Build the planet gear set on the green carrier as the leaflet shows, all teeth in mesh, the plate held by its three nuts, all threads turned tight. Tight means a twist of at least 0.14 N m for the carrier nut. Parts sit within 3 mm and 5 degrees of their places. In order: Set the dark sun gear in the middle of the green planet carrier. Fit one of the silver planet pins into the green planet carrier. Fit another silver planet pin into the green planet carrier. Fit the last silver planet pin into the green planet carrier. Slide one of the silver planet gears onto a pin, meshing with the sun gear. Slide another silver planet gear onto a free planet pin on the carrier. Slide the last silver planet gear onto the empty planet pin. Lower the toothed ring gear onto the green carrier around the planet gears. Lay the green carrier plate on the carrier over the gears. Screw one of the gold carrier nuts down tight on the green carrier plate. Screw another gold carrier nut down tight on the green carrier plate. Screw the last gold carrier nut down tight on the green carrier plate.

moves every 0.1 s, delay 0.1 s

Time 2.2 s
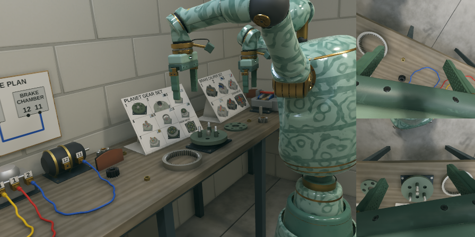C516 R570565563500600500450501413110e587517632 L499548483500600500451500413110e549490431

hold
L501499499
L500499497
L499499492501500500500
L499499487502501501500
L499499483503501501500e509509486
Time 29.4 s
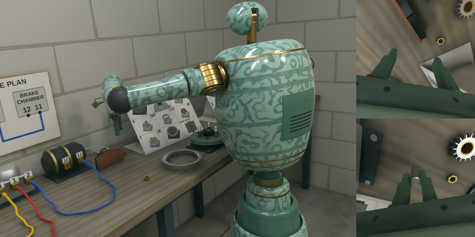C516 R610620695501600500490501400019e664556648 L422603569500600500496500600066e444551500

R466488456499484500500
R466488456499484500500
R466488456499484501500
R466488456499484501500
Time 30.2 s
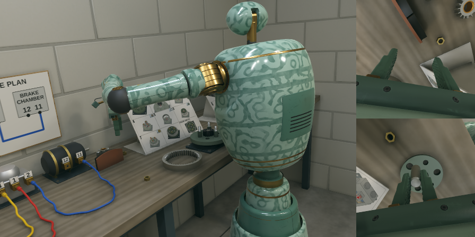C516 R581610658501600501537501407019e652556654 L422603569500600500496500600066e444551500

R466488455499484501500
R466488455499484501500
R466488456499484500500
R466488455500484500500
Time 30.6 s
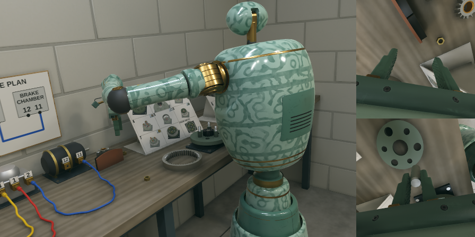C516 R566605640500600500558500419019e635557659 L422603569500600500496500600066e444551500

R466488455500484501500
R467488456499484501500
R467487456499484500500
R467488456500484500500
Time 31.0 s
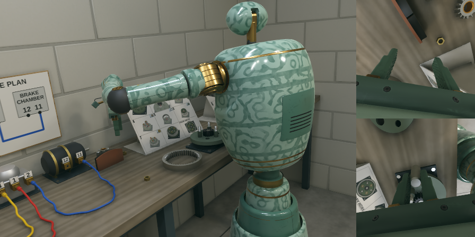C516 R553601623500600501574500433019e610556660 L422603569500600500496500600066e444551500

R466488455500484501500
R466488455499484501500
R467491456499484501500
R469496458499483501500
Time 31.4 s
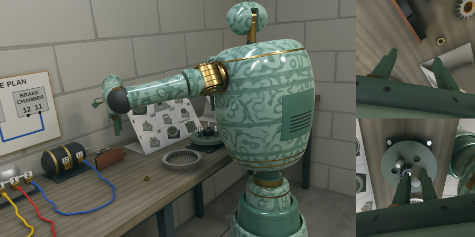C516 R536596602501600500589500455019e586552653 L422603569500600500496500600066e444551500

R475504466500484501500
R484512480500487501500
R493513492499492500500
R498507498 L501499500
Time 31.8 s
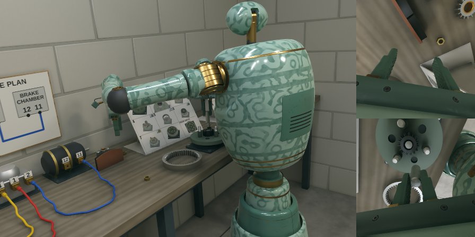C516 R525597588500600501597500477019e571551643 L422603569500600500496500600066e444551500

R500501500500499501500
hold
hold
R500511501
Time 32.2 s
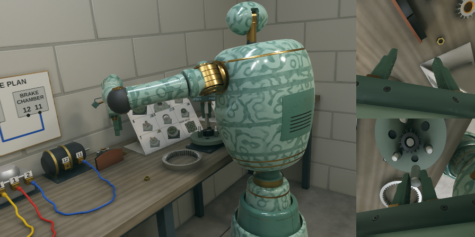C516 R524599588500600500598500480019e571552643 L422603569500600500496500600066e444551500

R499522501501501500500
R499528501
R499528500501500500500
R500524500
